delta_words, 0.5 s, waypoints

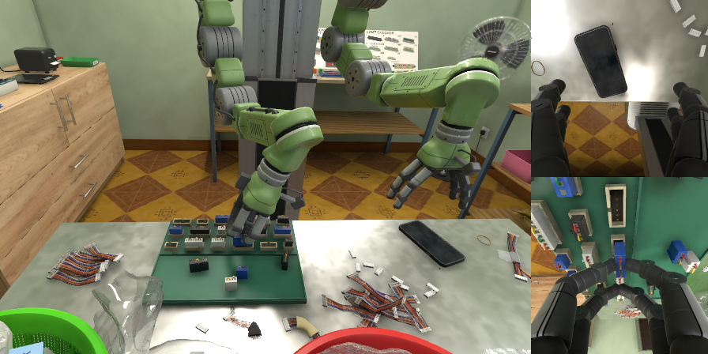R -41 429 483, -41 91 -2, 4 -1 -100, 5, tips 18 -9 146, 18 12 145, -18 4 145, -18 -5 145. L 380 373 550, 0 100 0, -100 0 -5, 126, tips 18 74 147, 18 -74 147, -18 -74 147, -18 74 147. Base. Camera 490, 2 51 86, 100 -4 0

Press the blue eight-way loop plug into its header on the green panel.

R left 3 down 17 away 3 tipleft 1 close 5t500526484i500463476m500465474r500535474 L right 0 B500500500
